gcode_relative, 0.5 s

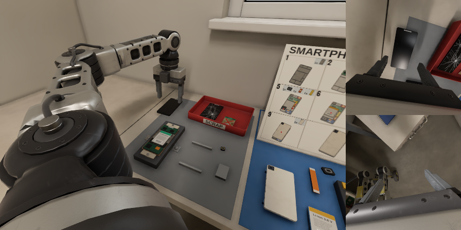R 283 -402 146, 0 0 -100, 0 -100 0, 110. L 346 602 56, 0 -1 -100, 58 -81 1, 80. Base. Head 62 34. Camera 82 78 372, 39 73 -56, 88 -47 0

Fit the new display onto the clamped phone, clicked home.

T2 G91 G1 X6.9 Y10.7 Z-18.0
